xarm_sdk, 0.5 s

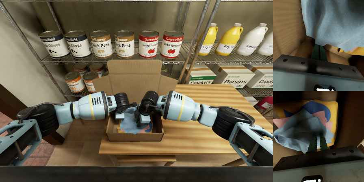R 423 -10 861, -5 26 -96, -99 -13 2, 11. L 489 119 846, 24 22 -95, -96 -8 -26, 2. Base. Head 0 44. Camera 103 0 1440, 72 0 -69, 0 -100 0
right.set_servo_cartesian([423.2, -10.3, 861.0, 179.1, 15.4, -82.5])
right.set_gripper_position(85)
left.set_servo_cartesian([489.1, 118.6, 846.3, -164.3, 11.0, -82.2])
left.set_gripper_position(16)
base.move(0.0, 0.0, 0.0)
head.move(0.1, 44.0)

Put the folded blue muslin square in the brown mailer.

left.set_servo_cartesian([493.9, 118.7, 846.1, -161.5, 11.3, -82.3])
left.set_gripper_position(28)
base.move(-0.1, 0.1, 0.0)
head.move(0.1, 43.9)
